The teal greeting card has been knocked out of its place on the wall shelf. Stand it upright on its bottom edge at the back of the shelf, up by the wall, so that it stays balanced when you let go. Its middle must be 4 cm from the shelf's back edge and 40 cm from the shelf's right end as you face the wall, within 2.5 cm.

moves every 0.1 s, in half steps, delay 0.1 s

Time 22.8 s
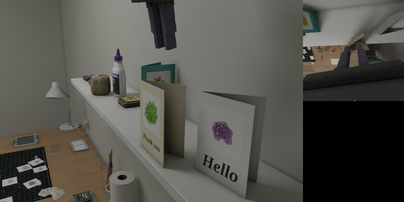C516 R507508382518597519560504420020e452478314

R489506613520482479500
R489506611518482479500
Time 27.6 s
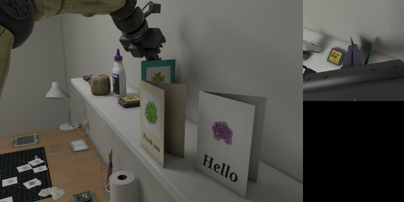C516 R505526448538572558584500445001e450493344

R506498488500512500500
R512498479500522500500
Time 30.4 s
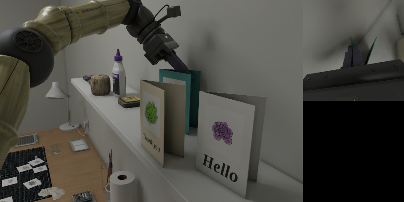C516 R526529413566572479469500405001e449510361

hold
hold
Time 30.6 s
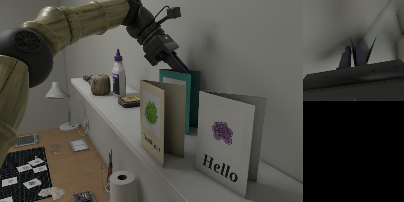C516 R526530413566572479469500405015e449510361

R498496500
R488484503
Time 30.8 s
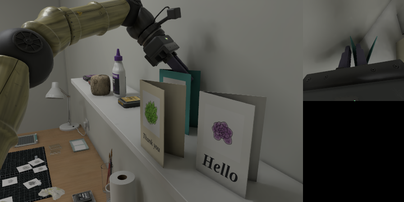C516 R526530413566572479469500405015e449510361

R477470507
R463454509
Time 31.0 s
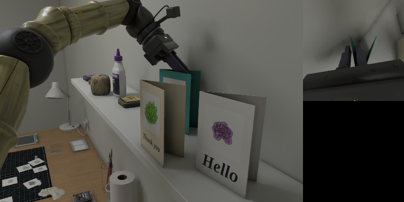C516 R524527413566572479469500405015e449510362

R450442507
R438438498
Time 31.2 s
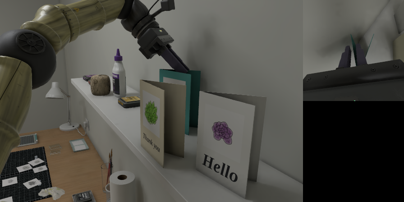C516 R520522414566572479469500405015e451511362

R428442490
R426448482
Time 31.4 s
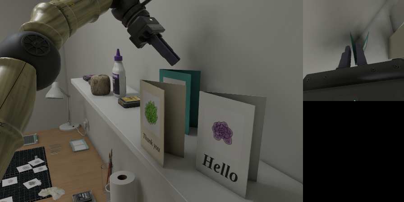C516 R513515414566572479469500405015e450510362

R430456481
R441466483
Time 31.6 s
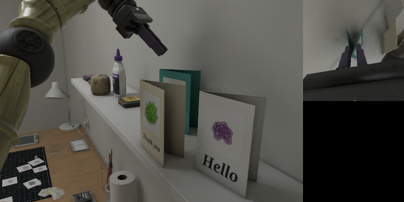C516 R505510412567572479469500405015e446508360

R454474486
R464480488
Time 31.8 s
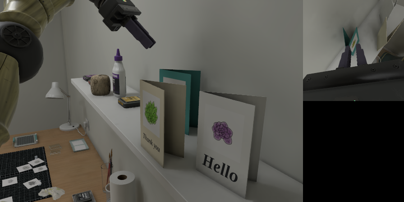C516 R499507410566572479470500405015e443507359

R473486490
R486492493
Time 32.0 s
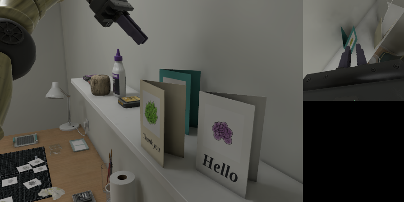C516 R495505409566572479469500405015e442506358

hold
hold
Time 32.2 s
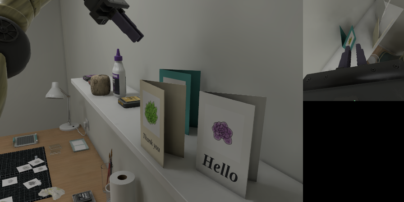C516 R494504409566572479469500405015e441505357

hold
R500500500
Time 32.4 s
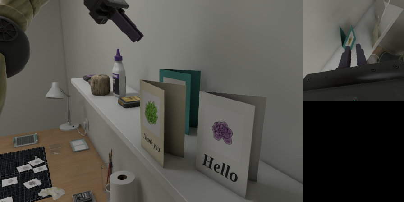C516 R494504409566572479469500405015e441505357

hold
hold
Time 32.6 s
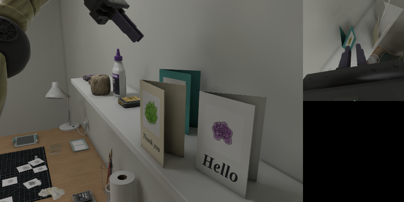C516 R494504409566572479469500405015e441505358

hold
hold
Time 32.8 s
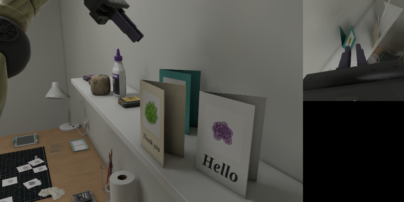C516 R494504409566572479469500405015e441505358

hold
hold
